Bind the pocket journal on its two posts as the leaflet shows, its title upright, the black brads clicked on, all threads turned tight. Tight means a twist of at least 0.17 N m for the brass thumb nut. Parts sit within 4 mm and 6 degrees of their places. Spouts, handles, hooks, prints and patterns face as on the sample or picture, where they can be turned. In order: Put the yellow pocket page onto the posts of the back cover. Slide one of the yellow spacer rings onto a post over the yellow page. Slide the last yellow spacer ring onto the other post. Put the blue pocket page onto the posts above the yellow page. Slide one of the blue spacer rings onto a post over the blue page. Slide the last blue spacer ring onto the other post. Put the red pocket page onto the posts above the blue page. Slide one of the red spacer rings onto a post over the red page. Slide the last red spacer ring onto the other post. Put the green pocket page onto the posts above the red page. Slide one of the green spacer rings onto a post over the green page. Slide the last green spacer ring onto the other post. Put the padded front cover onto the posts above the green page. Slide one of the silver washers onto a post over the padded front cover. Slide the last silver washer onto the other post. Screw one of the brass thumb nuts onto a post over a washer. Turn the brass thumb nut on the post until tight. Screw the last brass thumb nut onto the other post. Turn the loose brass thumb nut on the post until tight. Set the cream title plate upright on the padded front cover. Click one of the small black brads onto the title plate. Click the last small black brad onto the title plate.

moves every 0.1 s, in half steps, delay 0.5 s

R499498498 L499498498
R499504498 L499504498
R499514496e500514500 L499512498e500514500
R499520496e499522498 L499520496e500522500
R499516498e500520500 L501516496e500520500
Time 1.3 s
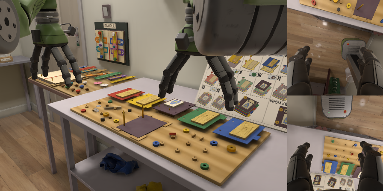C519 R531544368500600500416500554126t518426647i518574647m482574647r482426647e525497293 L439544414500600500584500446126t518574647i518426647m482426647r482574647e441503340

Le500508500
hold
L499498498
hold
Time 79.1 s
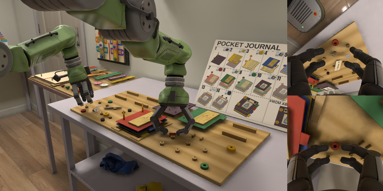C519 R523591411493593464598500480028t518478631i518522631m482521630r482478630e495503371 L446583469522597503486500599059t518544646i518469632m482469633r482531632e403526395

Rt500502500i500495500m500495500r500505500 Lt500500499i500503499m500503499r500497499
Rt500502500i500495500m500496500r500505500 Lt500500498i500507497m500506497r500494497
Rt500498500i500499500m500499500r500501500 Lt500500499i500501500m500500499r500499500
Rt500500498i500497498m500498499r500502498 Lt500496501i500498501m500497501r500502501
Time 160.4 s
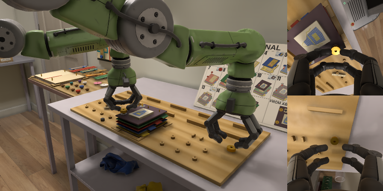C519 R560586389494600493579500439032t518476631i518524631m482524630r482477631e500507352 L484579438499600509401500487017t518518631i518484631m482493627r482505627e412515409

L507502487502612499500
L504504486500614500500m500507496
L500504484500614500500
L499502485499612498500
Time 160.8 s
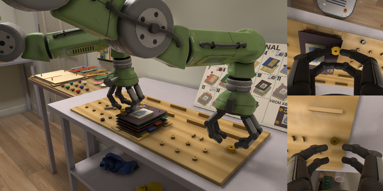C519 R560586389494600493579500439032t518476631i518524631m482524630r482477631e500507352 L488579437505600507422500563017t518518631i518484631m482493627r482505627e411517409

L494504485499612498500
L492504486499612498500
L491504487500612500500
L487504489500612500500
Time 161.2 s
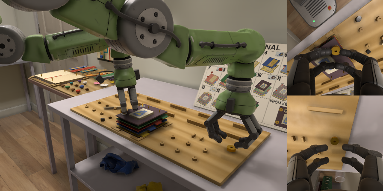C519 R559586389494600493579500439032t518476631i518524631m482524630r482477631e500507352 L489579434508600501493500600017t518517631i518484631m482493627r482505627e411519409

L486504491499614498500
L485504492499614498500
L485504497500612500500
L486504499498604501500
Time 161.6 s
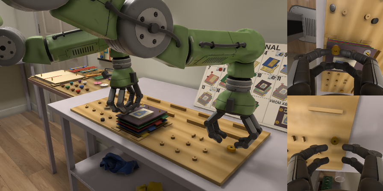C519 R559586389494600493579500439032t518476631i518524631m482524630r482477631e500507352 L488579431507600495567500574017t518517631i518484631m482493627r482505627e411520409

L490502498498566501500
L496504497498526501500
hold
Le500514500
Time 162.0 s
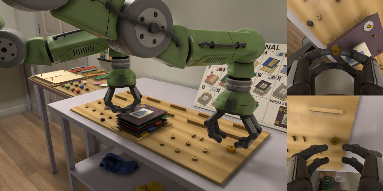C519 R559586389494600493579500439032t518476631i518524631m482524630r482477631e500507352 L484579429501600492600499502017t518517631i518484631m482493627r482505627e411522409

Lt501488494i499520488m500508495
Li499520488r500492496
Lt500491496i499516492m500506497r500494497
L501504497498494501500t500497499i500506498m500502499r500498499
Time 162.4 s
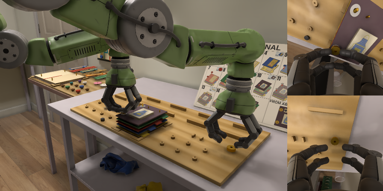C519 R559586389494600493579500439032t518476631i518524631m482524630r482477631e500507352 L483579430497600492593500464017t518517631i518484631m482493627r482505627e412522409

L503504496498482501500t499501500i500500501m500499500r500501500
L504504495500462500500t500502500i500499500m500499500
L509502495500442500500t500503500i500498500m500498500r500502500
L512502496499416498500t500503500i500497500m500498500r500502500
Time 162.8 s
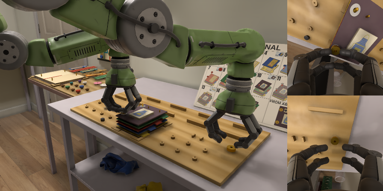C519 R559586389494600493579500439032t518476631i518524631m482524630r482477631e500507352 L483579429497600492593500464018t519517631i518484631m482493627r482505627e412523409

L515500499499394498500t500505500i500494500m500493501r500508501
L515498503500386500500t500503500i500493500m500490502r500512502
L514498509500384500500t500501500i500496500m500491502r500511503
L511498512500384500500t500499500i500501500m500494502r500507502
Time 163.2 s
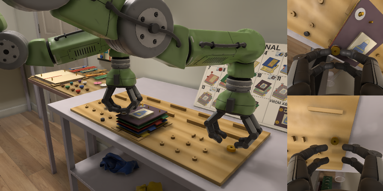C519 R560586389494600493579500439032t518476631i518524631m482524630r482477631e500507352 L484579429499600492598500483020t518519631i518483631m482492628r482506627e412523409

L508500514500384500500m500496501r500504501
L504500516500386500500t500499500
L501500515502386499500
L500498516502384499500
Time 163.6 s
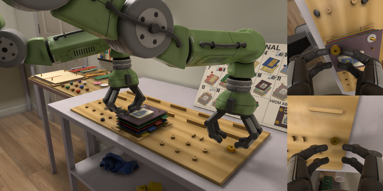C519 R560586389494600493579500439032t518476631i518524631m482524630r482477631e500507352 L487579430505600493584500555030t518523631i518477631m482484629r482515629e411522409

L495498516500384500500
L492498515499384498500
L487500514500384500500
L485500510500384500500
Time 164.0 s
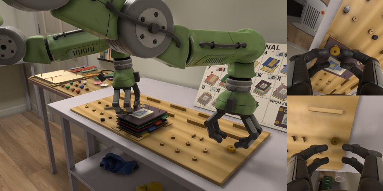C519 R560586389494600493579500439032t518476631i518524631m482524630r482477631e500507352 L489579433508600499514500599028t518522631i518478631m482479630r482520630e411520409

L483498507500384500500
L481500503500384500500
L480500501500384500500
L480500497500386500500
